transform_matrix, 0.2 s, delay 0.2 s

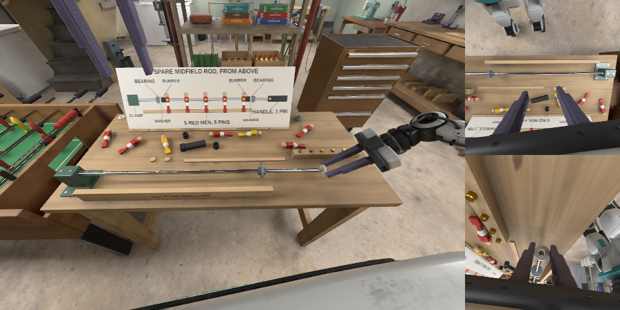R 409 -389 906, 10 70 -71, -99 14 0, 32. L 472 126 1239, 0 0 -100, 0 100 0, 60. Base. Head -9 49. Camera 147 -12 1343, 65 -10 -75, -16 -99 0
right matrix: -0.096 -0.990 0.101 0.409 -0.699 0.139 0.701 -0.389 -0.708 -0.003 -0.706 0.906; gripper: 0.032
left matrix: -1.000 -0.001 0.002 0.472 -0.001 1.000 0.000 0.126 -0.002 0.000 -1.000 1.239; gripper: 0.060
base: 0.000 0.000 0.000
head: -0.159 0.850

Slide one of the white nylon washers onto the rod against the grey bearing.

right matrix: -0.097 -0.990 0.100 0.410 -0.706 0.139 0.694 -0.383 -0.701 -0.003 -0.713 0.902; gripper: 0.000
left matrix: -1.000 -0.001 0.001 0.472 -0.001 1.000 -0.001 0.126 -0.001 -0.001 -1.000 1.239
